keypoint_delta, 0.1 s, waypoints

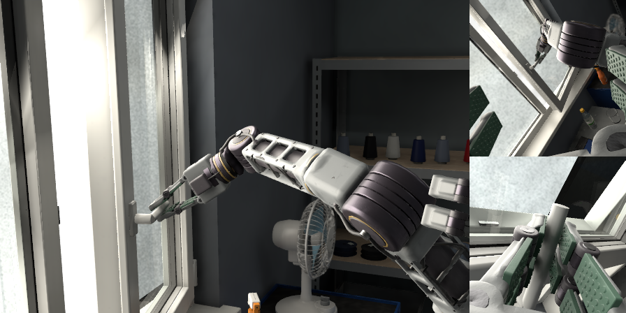R -159 336 1222, -82 55 13, 55 83 -8, 16. L 247 173 591, -37 7 93, 89 31 34, 112. Camera 1856, 0 18 98, 100 2 0

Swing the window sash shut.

R439499506511515508494489509 L501500500500500500500500500
